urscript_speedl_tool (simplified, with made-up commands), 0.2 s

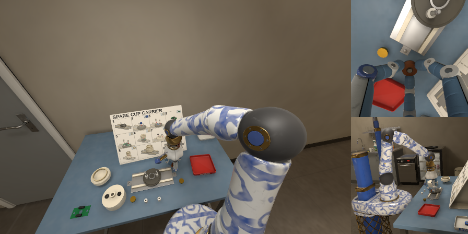R -9 589 370, -1 100 0, -20 0 98, 21, tips 0 -18 146, 16 9 146, -16 9 146. Base. Camera 679, 0 60 80, 100 0 0

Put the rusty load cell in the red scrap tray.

speedl(in_tool([-0.207, 0.021, 0.049, 0.00, 0.00, 0.00]), a=5)
rq_move(244)
set_thumb([0.000, 0.000, 0.000])
set_index([0.000, 0.000, 0.000])
set_middle([0.000, 0.000, 0.000])
set_base([0.000, 0.000, 0.00])
